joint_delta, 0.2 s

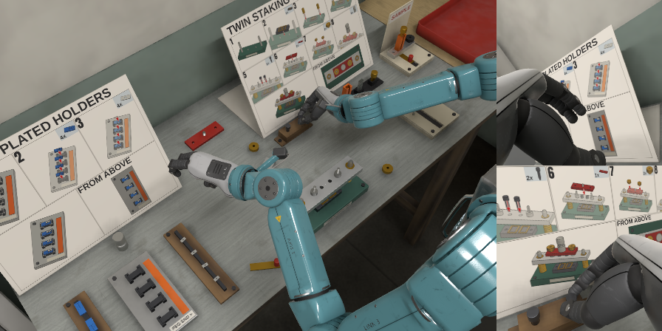R joints 57 11 -81 71 2 -64 136, 612 -29 47, 42 44 -79, 71 -70 0, 2, tips 15 33 124, 16 56 125, 6 43 72. L joints 16 24 -13 113 -19 -65 59, 563 331 170, 54 10 -84, -70 -51 -50, 49, tips 15 -15 124, 21 -79 125, 4 -79 125. Torso joints 351. Base. Camera 29 614 1006, 46 -37 -81, -64 -77 -2

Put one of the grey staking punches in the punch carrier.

R503503503512504490495498t501510496i501491496m500500497 L500500500500500500500501t500500500i500500500m500500500 B500500500
